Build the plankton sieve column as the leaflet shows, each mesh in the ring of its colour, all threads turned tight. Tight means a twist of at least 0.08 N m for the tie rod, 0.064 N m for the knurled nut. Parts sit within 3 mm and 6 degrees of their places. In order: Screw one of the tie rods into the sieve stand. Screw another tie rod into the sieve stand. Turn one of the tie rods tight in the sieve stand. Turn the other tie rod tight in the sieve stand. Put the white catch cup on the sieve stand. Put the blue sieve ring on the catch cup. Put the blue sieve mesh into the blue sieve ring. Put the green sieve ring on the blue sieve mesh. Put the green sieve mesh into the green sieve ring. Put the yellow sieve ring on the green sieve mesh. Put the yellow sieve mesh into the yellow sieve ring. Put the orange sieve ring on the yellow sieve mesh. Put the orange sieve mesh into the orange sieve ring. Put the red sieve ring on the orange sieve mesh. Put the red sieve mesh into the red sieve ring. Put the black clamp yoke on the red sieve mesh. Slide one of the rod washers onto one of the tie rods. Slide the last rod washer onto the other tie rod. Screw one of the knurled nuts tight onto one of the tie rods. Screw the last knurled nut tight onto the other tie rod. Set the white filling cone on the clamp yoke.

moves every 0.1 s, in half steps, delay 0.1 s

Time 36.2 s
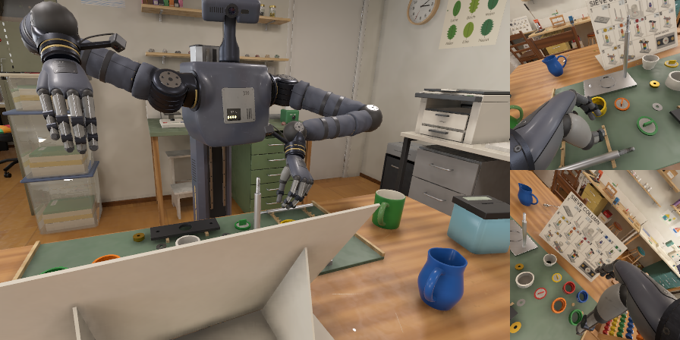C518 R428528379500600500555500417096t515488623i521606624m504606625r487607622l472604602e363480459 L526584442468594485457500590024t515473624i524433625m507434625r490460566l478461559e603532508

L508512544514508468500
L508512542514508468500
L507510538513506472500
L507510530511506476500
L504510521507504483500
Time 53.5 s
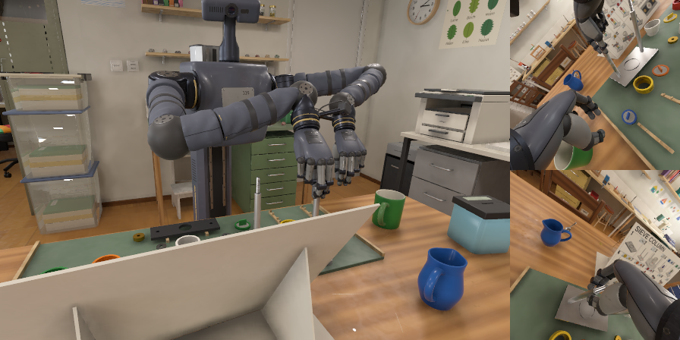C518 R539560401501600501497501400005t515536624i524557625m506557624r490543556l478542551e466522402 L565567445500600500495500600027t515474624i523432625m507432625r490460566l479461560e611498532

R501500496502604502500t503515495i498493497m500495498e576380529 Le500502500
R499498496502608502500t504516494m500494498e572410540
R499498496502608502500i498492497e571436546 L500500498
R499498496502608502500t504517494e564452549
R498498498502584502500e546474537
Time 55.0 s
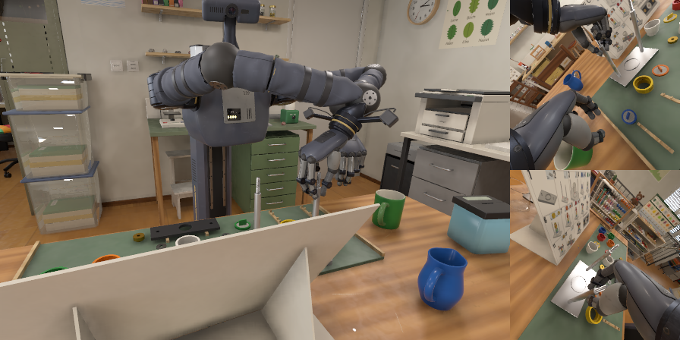C518 R539560400501600500413500450009t515534624i523558625m507558625r490543556l478542551e483492414 L565567445499600500495500600027t515474624i523432625m507432625r490460566l479461560e611499532

R498498500500394500500m500502500
R498500502500392500500
R498498502500392500500
R500498502500394500500t500501499e414486470
R500498500500394500500
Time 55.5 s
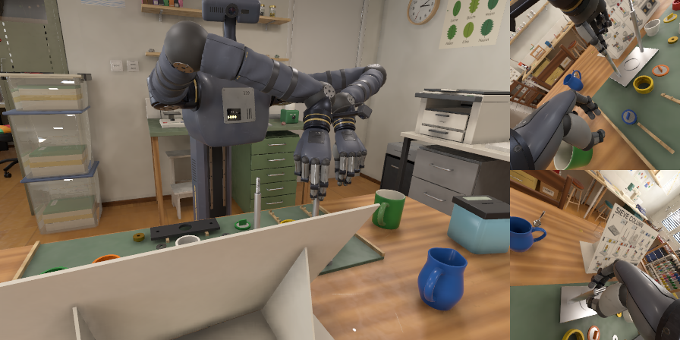C518 R539560400500600500488500401014t515532624i523561625m506560625r490543556l478542551e468487407 L565567445499600500495500600027t515474624i523432625m507432625r490460566l479461560e611499532

R498500500500392500500e405504474
R498500500500392498500
R498498500500400498500e422518483
R500500498500414498500t500499501m500502501r500498504l500500502
R500500498502424500500i500501500r500499503l500499503
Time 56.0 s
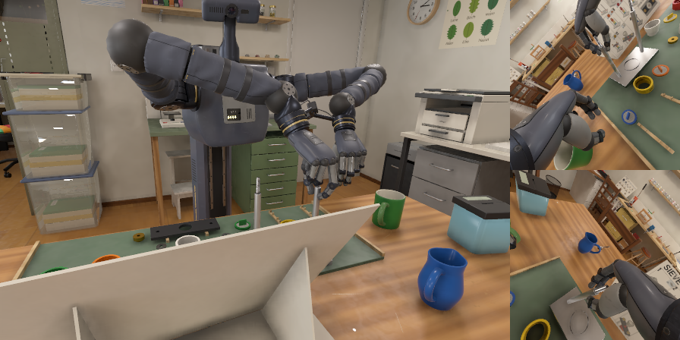C518 R539560401500600500583500444013t515533623i523561625m506561625r490543556l478542551e441489400 L565567444499600500495500600027t515474624i523432625m507432625r490460566l479461560e611498532

R500500498502430500500t500499501r500498507l501498506
R501498496502434498500e481524494
R501500496502436498500t500499500r500500504l500500503
R500500498500434498500i500501500r500500502l500500502e502548490
R500500500500428500500r500500502
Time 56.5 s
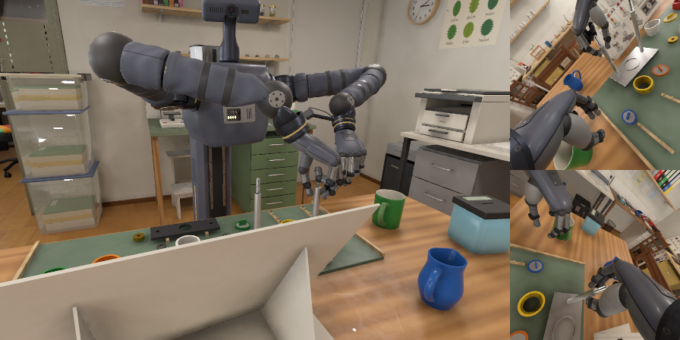C518 R539560400500600500600500500016t515531624i523562625m506562625r490541564l479540557e437495398 L565567445499600500495500600027t515474624i523432625m507432625r490460566l479461560e611499532

R500500500500424500500
R500502500500414500500l500500501e547544499
R500502500500402500500
R502500500500394500500
R502500500500392500500e609514525
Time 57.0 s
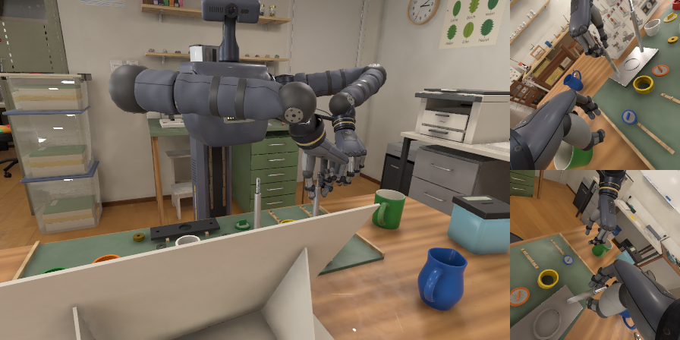C518 R539560400500600500563500578017t515531624i523563625m506562625r490541566l478539559e454510398 L565567444500600500495500600027t515474624i523432625m507432625r490460566l479461560e611498532

R500500500498392500500
R500500500498390500500
R500500500498416502500
R500498500498460502500
hold
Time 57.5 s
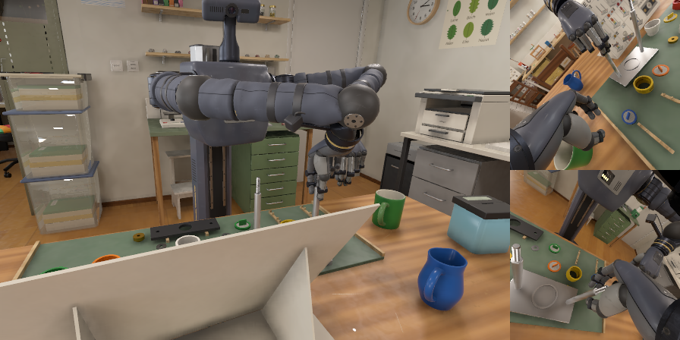C518 R539560401501600501482499598017t515531624i523563625m506562625r490541566l478540559e476511406 L565567445499600500495500600027t515474624i523432625m507432625r490460566l479461560e611498532

R498500500
hold
R502500500498502502500t500505500i500495500m500495500
R500502498497504504500
R498504498i500495500e500494502
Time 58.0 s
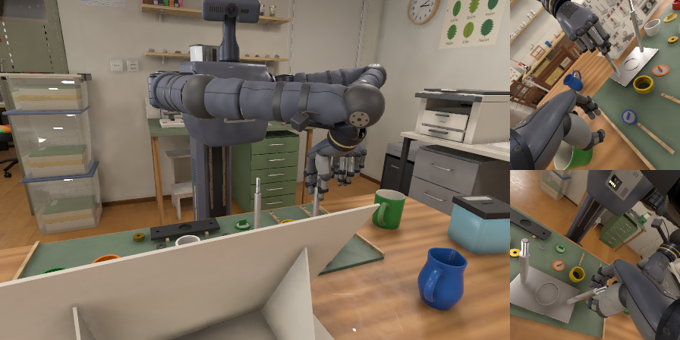C518 R539560400500600500479500598012t515533624i523560625m506560626r490541566l478540559e478511407 L565567445499600500495500600027t515474624i523432625m507432625r490460566l479461560e611498532

R498502500500504500500t501505498i500497499m500497498
R500500500500510500500t502513495i499494497m499493496r500500498l501500498
R500502500500516500500t502519493i499492497m499491496r500500497
R498500500498540500500t502514495i499495498m499493497r500500497l501500497
R498500500498576500500t502515495i499494498m500493497r500500497e415500464
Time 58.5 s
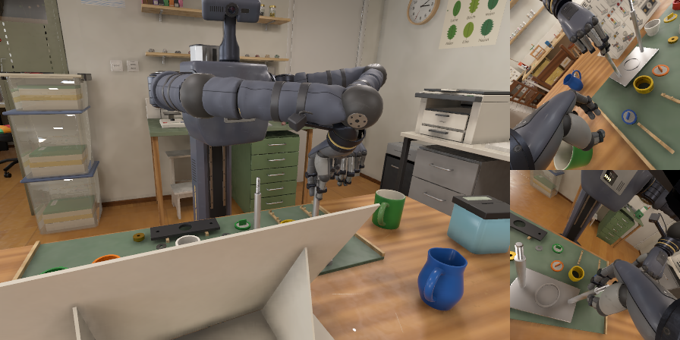C518 R539560400499600499490501600005t515537623i524557625m506557625r490541563l479540558e473510405 L565567444499600500495500600027t515474624i523432625m507432625r490460566l479461560e611498532

R498500500500600498500r500500497l500500498
R498498500500608498500t502516494i498493497m500492496r500500497l500500498e386490466
R500500500498608498500t502518493i498492497m500491496r500500497l500500498
R500500500498606498500t502519493i498491497l500501498e405466488
R500498500500598498500t501518493r500501497l500501498e427444498
